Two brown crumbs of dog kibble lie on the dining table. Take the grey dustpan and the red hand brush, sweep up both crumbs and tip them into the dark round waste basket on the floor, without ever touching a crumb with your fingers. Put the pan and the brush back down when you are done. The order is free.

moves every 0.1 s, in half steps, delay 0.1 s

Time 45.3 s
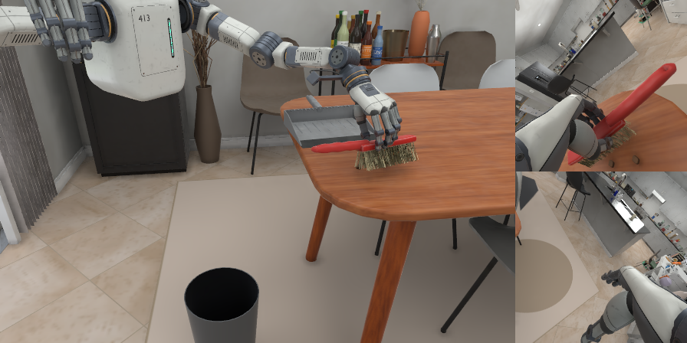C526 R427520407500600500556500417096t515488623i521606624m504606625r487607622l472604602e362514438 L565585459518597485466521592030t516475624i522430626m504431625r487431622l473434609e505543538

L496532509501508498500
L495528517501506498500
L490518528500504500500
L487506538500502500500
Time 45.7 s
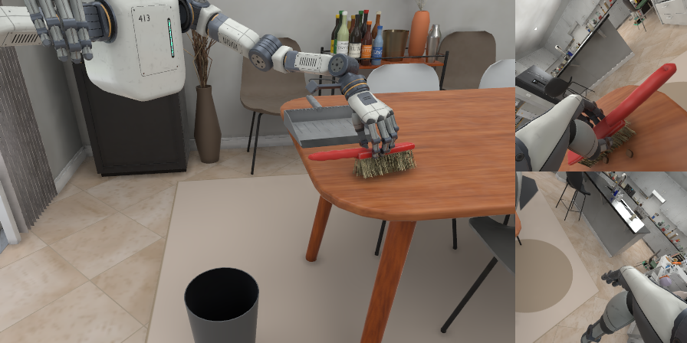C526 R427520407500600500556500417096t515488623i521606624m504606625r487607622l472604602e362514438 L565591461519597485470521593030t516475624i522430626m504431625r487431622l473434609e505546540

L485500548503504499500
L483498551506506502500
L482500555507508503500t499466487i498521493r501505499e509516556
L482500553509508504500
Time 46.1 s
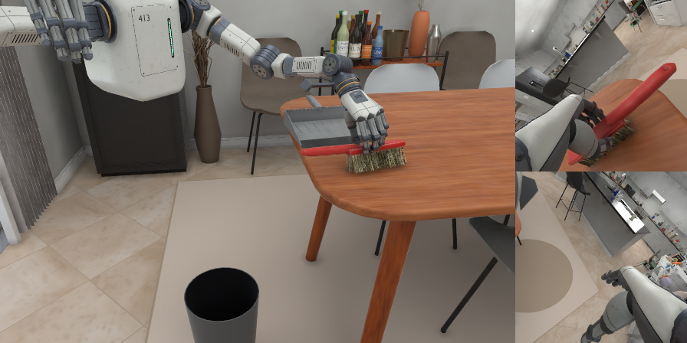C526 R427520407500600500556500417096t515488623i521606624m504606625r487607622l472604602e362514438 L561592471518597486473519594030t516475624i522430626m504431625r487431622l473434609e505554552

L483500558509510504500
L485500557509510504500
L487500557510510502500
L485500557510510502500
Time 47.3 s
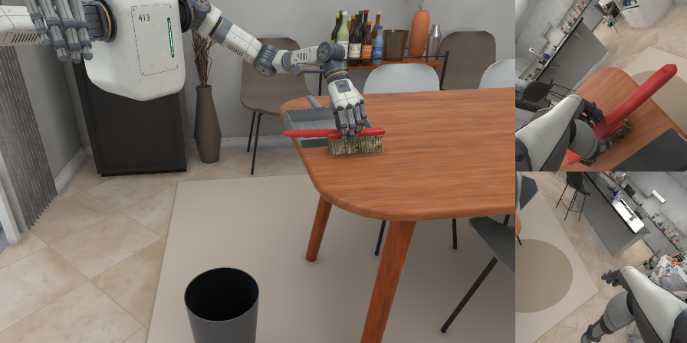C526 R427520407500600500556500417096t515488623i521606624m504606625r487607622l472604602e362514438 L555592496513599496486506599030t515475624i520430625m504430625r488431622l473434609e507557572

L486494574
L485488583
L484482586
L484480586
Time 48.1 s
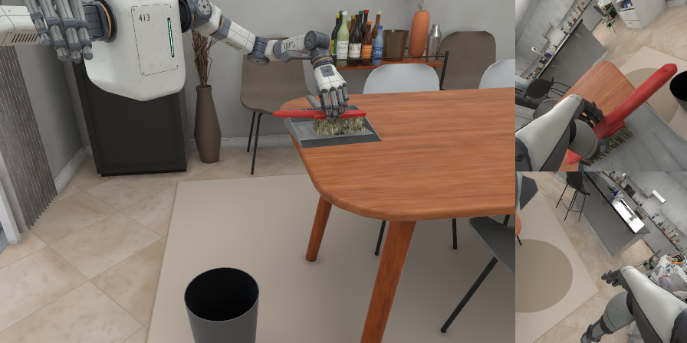C526 R427520407500600500556500417096t515488623i521606624m504606625r487607622l472604602e362514438 L549587526513599496486506599030t515475624i520430625m504430625r488431622l473434609e500553602

L502464501
L501464498
L500478500
L500492500
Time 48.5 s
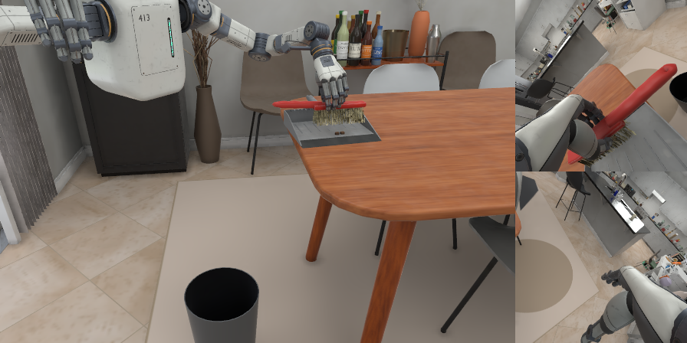C526 R427520407500600500556500417096t515488623i521606624m504606625r487607622l472604602e362514438 L549580527513599496486506599030t515475624i520430625m504430625r488431622l473434609e501550603

hold
hold
L510500480
L524498458503502499500
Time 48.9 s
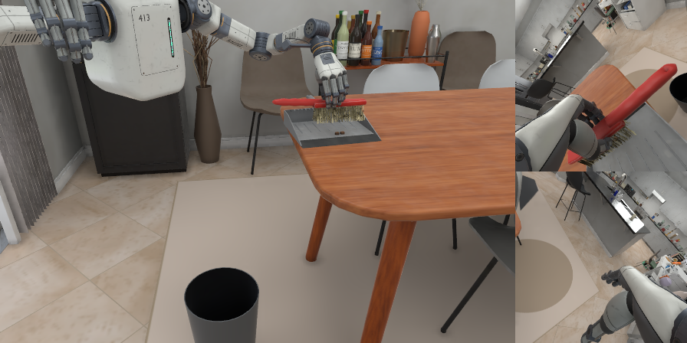C526 R427519407500600500556500417096t515488623i521606624m504606625r487607622l472604602e362514438 L549580527513599496486505599030t515475624i520430625m504430625r488431622l473434609e501550602

L536496435504506500500
L543496423503506499500
L546496415503506499500
L546498415503506497500t502467487
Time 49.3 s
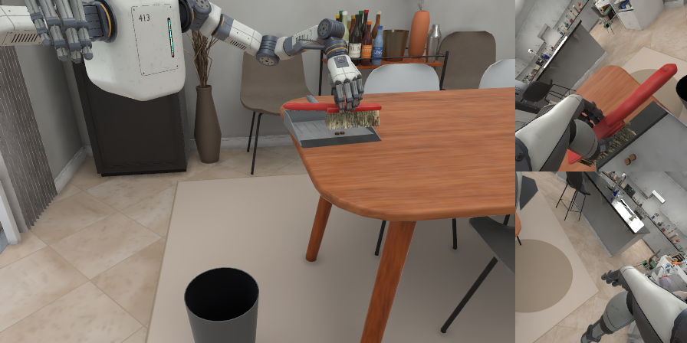C526 R427519407500600500556500417096t515488623i521606624m504606625r487607622l472604602e362514438 L557579512513599498490503599030t515475624i520430625m504430625r488431622l473434609e508551586

L545500417503506497500
L542506424503506499500
L531524441501504498500
L518540466501502498500
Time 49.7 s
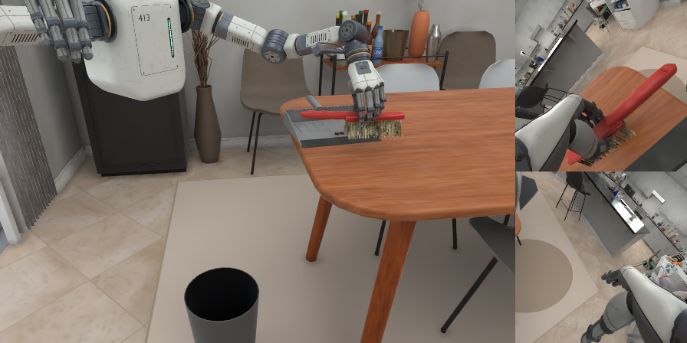C526 R427520407500600500556500417096t515488623i521606624m504606625r487607622l472604602e362514438 L567581495513599501495500600030t515475624i520430625m504430625r488431622l473434609e513545563

L511546485
L505542493
L501530498
L500516500
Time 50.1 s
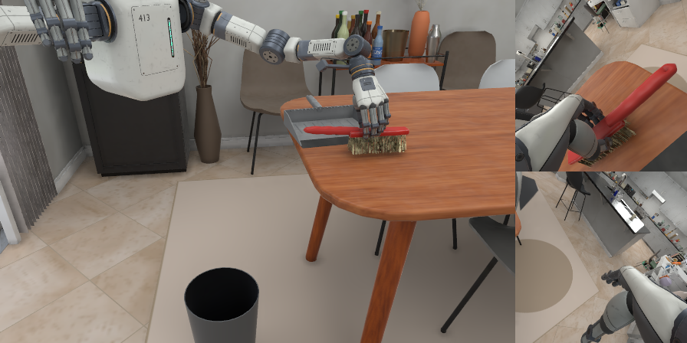C526 R427520407500600500556500417096t515488623i521606624m504606625r487607622l472604602e362514438 L569590492513599501495499600030t515475624i520430625m504430625r488431622l473434609e512544555

hold
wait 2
L500500500t500482495i500511497m500505498r500503499
Lt501500500i500501500m500501500r500501500
Lt500502500i500498500m500498500r500498500l500498500
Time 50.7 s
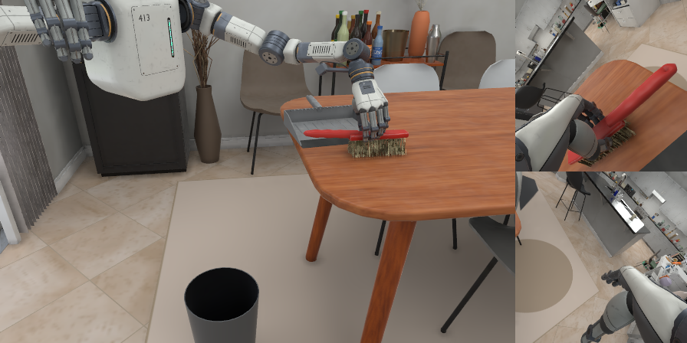C526 R427520407500600500556500417096t515488623i521606624m504606625r487607622l472604602e362514438 L569592492514599501495500600030t515476624i520430625m504430625r488431622l473434609e511545555

Lt500503500i500496500m500496500r500495500l500495500
Lt500510500i500489500m500489500r500493500l500487500
Lt500515500i500484500m500485500r500488500l500484500
Lt500511500i500490500m500490500r500489500
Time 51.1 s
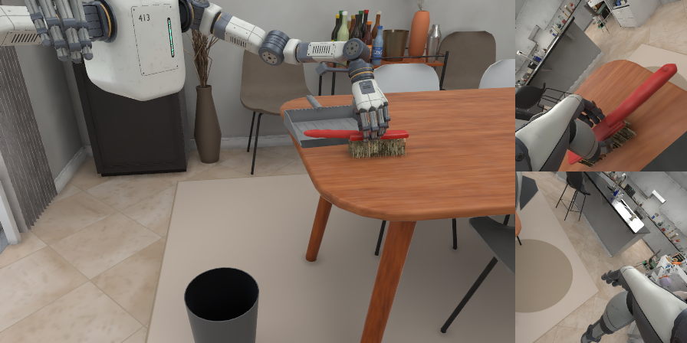C526 R427520407500600500557500417096t515488623i521606624m504606625r487607622l472604602e362514438 L569591491514599501495500600041t515481624i520425626m504425625r488426622l473428610e511544555

Lt500505500m500496500
Ll500496500
hold
L500490500t500499500
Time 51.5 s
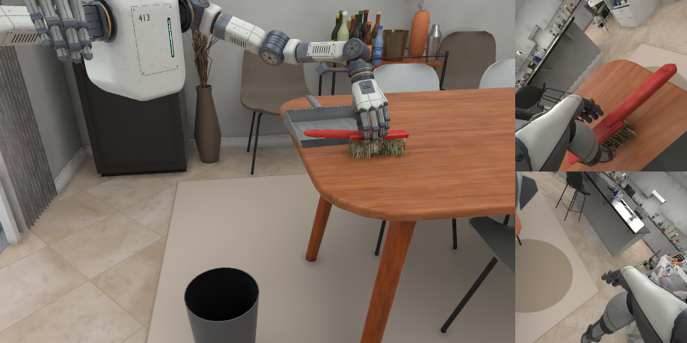C526 R427520407500600500556500417096t515488623i521606624m504606625r487607622l472604602e362514438 L569592492514599501495500600062t515492625i520415626m504415625r487415622l473415609e511545555

L500472500
L500452500
L499440502
L499438502
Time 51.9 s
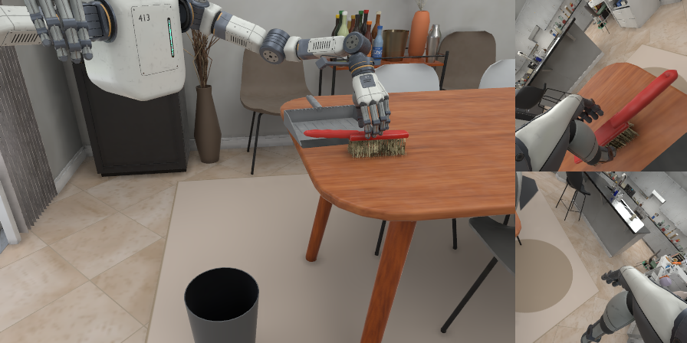C526 R427520407500600500556500417096t515488623i521606624m504606625r487607622l472604602e362514438 L569586491514599501495500600061t515491625i520415626m504415625r487415622l473413609e512543556

L500446500
L500462500
L500486500
hold
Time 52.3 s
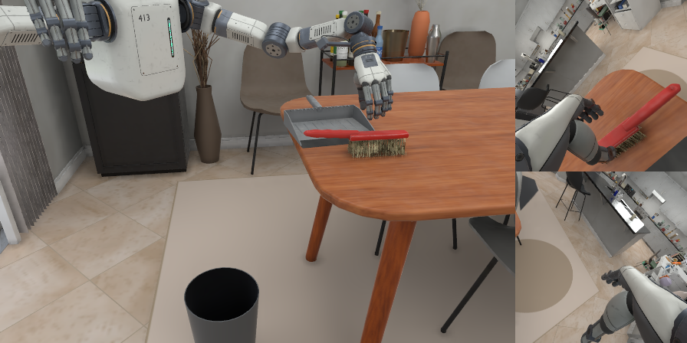C526 R427520407500600500556500417096t515488623i521606624m504606625r487607622l472604602e362514438 L569574492514599501495500600061t515491625i520415626m504415625r487415622l473413609e514539556

hold
Li501500500
Lt516493501i501491499m500496501r500499500
Lt543469494i502472494m500483501r499489500l499497499
Lt553446477i504456483m500460496r498471496l496489496
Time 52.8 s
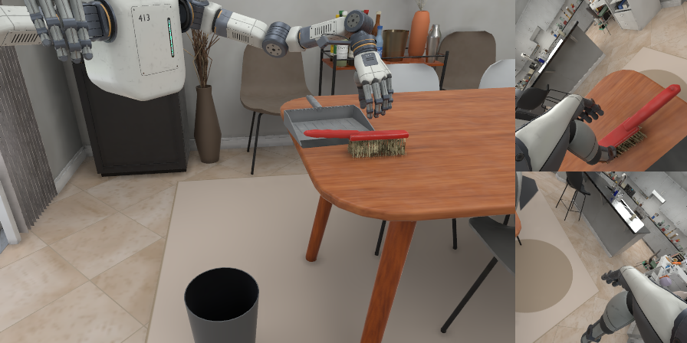C526 R427519407500600500556500417096t515488623i521606624m504606625r487607622l472604602e362514438 L569574492514599501495500600061t519490625i521413625m504414626r487415622l473413609e514539556

Lt536430460i504459479m500447484r496454486l491475486
Lt501434455i504472480m500457481r496455478l489470479
Lt483456470i502486487m501477485r498477486
Lt488484489i501496496m501488489r499489490
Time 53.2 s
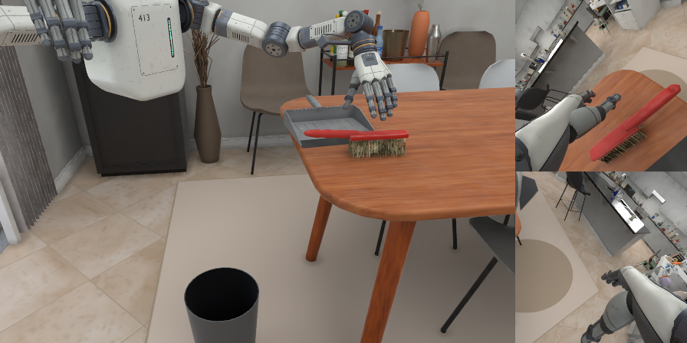C526 R427520407500600500556500417096t515488623i521606624m504606625r487607622l472604602e362514438 L569574492514599501495500600040t574417588i526364604m504359614r484368610l464389597e514539556

Lt494497500i499508506m500498497r500497496l499496495
Lt501502502i498530514m500517510r500507505l500501501
Lt503503502i497548509m500545514r502532514l503517510
Lt504504503i498544499m500553506r503552509l506536511
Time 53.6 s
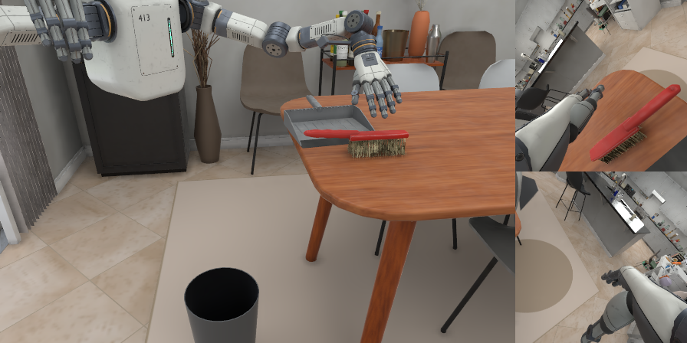C526 R427520407500600500556500417096t515488623i521606624m504606625r487607622l472604602e362514438 L569574492514599501495500600021t560400577i525372608m504355609r483360602l460379587e514539556

Lt504504502i499529492m500542495r503549497l506543502
Lt502502500m500522493r502528493l504532494
Lt501501501m500509496l502517494
Lr500504498
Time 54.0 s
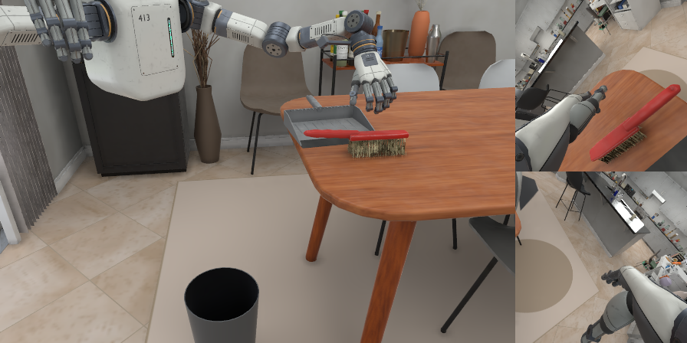C526 R427520407500600500556500417096t515488623i521606624m504606625r487607622l472604602e362514438 L569574492514599501495500600000t564404579i523418606m505413613r486418608l467425594e514539556

L500502506498498499500
L496508531492488503500
L490516561484474506500
L484522586477462508500
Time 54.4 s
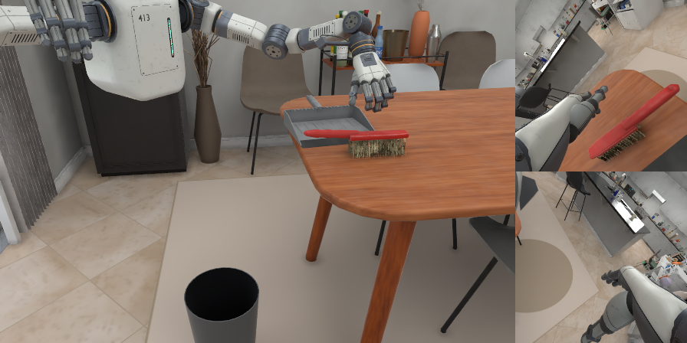C526 R427520407500600500557500417096t515488623i521606624m504606625r487607622l472604602e362514438 L568575494513599499491502600000t564404580i523419605m505415611r487422606l468431591e513542561

L480524600475454509500e462556640
L478524599476452505500e454534643
L478524590478456502500e447516628
L479524582480458501500
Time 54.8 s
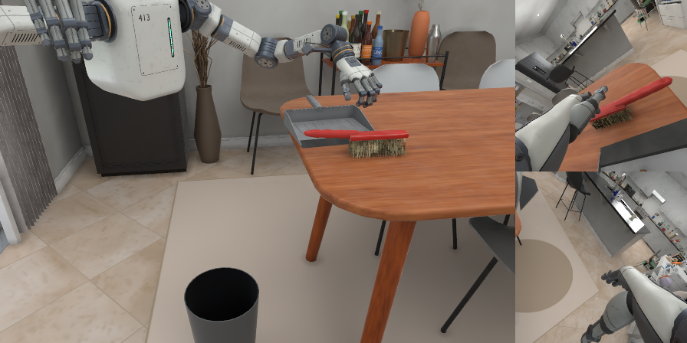C526 R427520407500600500556500417096t515488623i521606624m504606625r487607622l472604602e362514438 L564580515511598485459519589000t564404580i523419605m505415611r487422606l468431591e505554590

L482524581482458501500
L479524576483460499500e429520568
L479526582482454497500e405552545
L480530596483446495500e385568526
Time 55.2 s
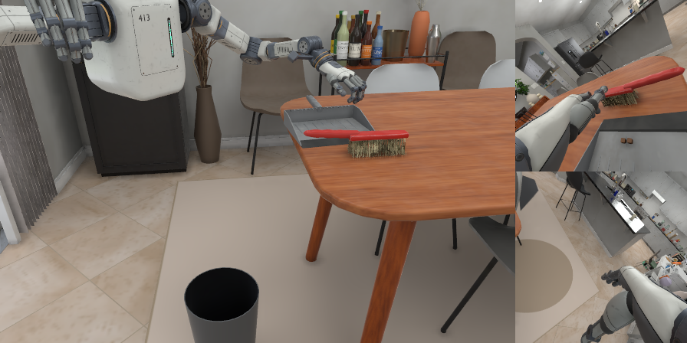C526 R427519407500600500557500417096t515488623i521606624m504606625r487607622l472604602e362514438 L560584532519595474434531568000t564404580i523419605m505415611r487422606l468431591e491556610

L481532605485444494500e376568507
L480532606486442492500
L481532605486442492500
L481532605489444491500
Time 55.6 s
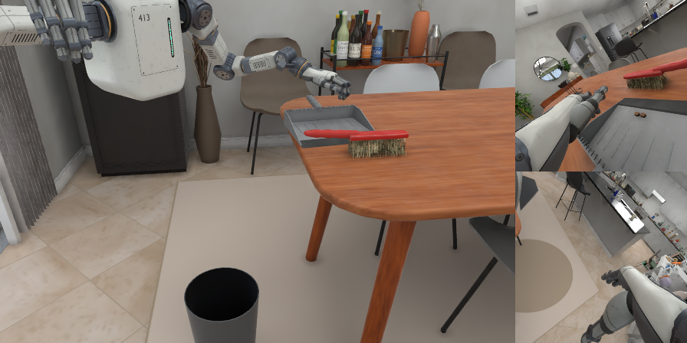C526 R427519407500600500557500417096t515488623i521606624m504606625r487607622l472604602e362514438 L556589554536589473415543531000t564404580i523419605m505415611r487422606l468431591e465570612

L481530592492450492500
L484526571496460494500
L489520541497476497500
hold
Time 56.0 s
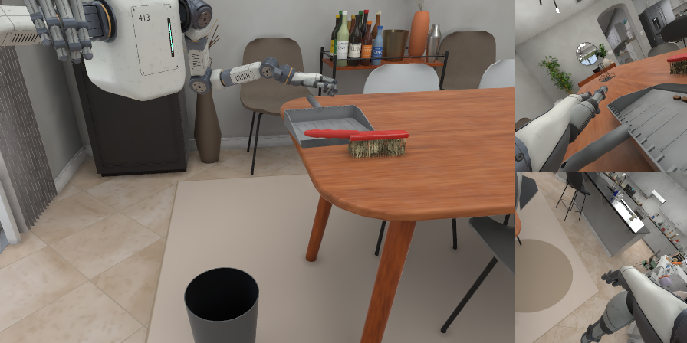C526 R427520407500600500556500417096t515488623i521606624m504606625r487607622l472604602e362514438 L553593574550585483414551496000t564404580i523419605m505415611r487422606l468431591e445579601

hold
L498504499
L498502499
L498502499
L498512499
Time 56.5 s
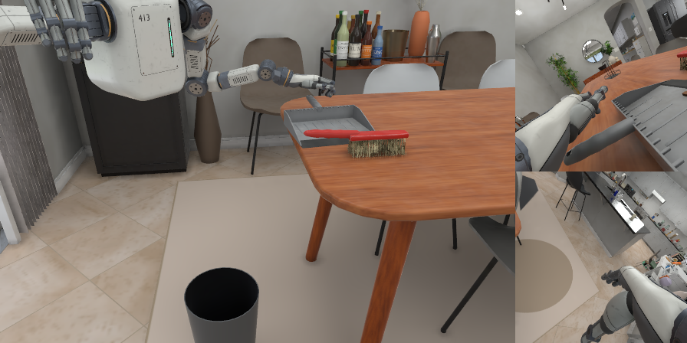C526 R427520407500600500556500417096t515488623i521606624m504606625r487607622l472604602e362514438 L552595576551584484414551493000t564404580i523419605m505415611r487422606l468431591e443579600

L496526498e493498501
L492538499e489496506
L492544499e487498501
L492542499
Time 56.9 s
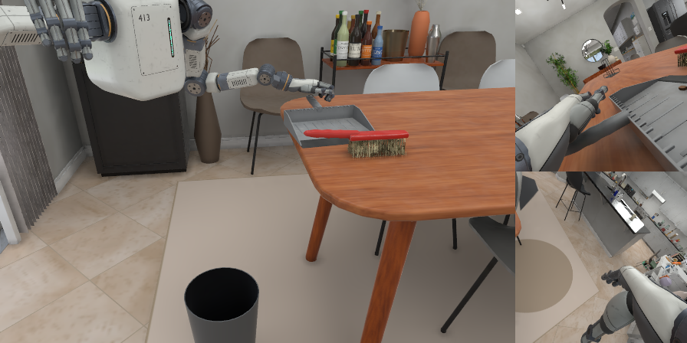C526 R427520407500600500556500417096t515488623i521606624m504606625r487607622l472604602e362514438 L551600576551584484414551493000t564404580i523419605m505415611r487422606l468431591e442579600

L494534500
L496520500
Lt498499499
hold
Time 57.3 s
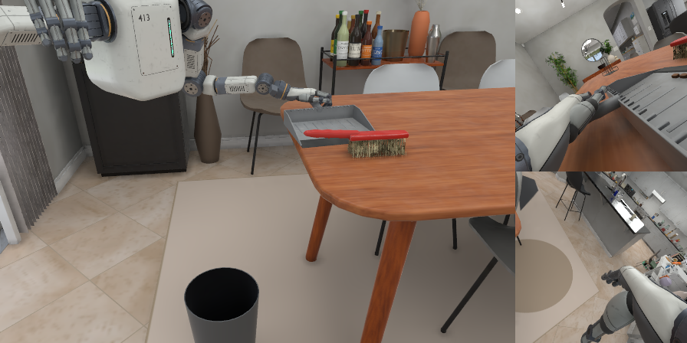C526 R427519407500600500556500417096t515488623i521606624m504606625r487607622l472604602e362514438 L550606575552584484414551493000t564404580i523419605m505415611r487422606l468431591e440579598

Lt500501500
Lt502502500i499513493m500514492r501513492l502510493
Lm500515492l502511493
Li500512492m500514492r501513492l501510493
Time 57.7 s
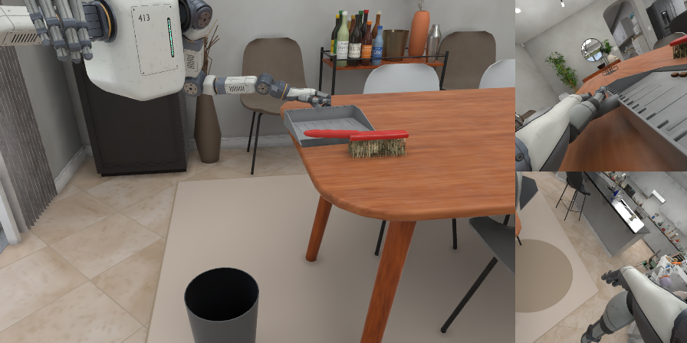C526 R427520407500600500556500417096t515488623i521606624m504606625r487607622l472604602e362514438 L550606576551584484414551493000t563404579i523427601m505424607r487429602l469437587e439579599

Li500510491m500512490r501511490l501508492
Lt501500501i500509491m500510490r500510490l500499500
Li500508490m501508489r500508489
Li500503496m501507489r500506489l499496504
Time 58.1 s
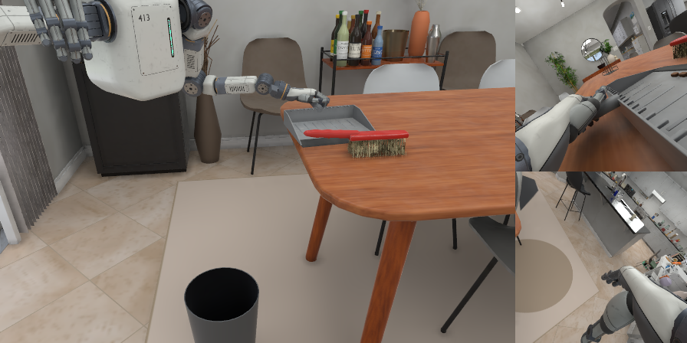C526 R427520407500600500556500417096t515488623i521606624m504606625r487607622l472604602e362514438 L550607576551584484414551493000t565404579i522440591m505439594r488444589l470444582e440579599

Li500499501m500507489r500506489
L500502500m500507488r500506489
Lm500506488r500506488
Li500501499m500499500r500503493l500502499
